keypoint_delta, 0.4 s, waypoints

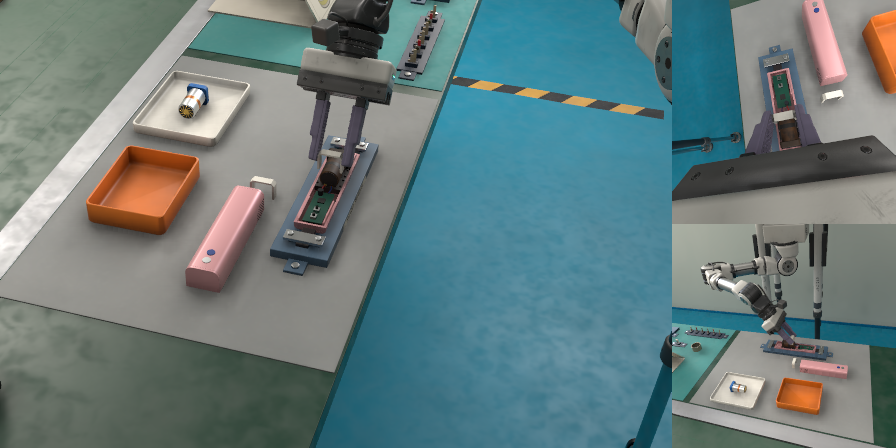R 18 729 1043, -17 78 -60, -96 -1 27, 31. Base. Camera 792, 2 63 78, 100 -3 0

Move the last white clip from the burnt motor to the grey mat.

R450494521490502504509502499 B500499500
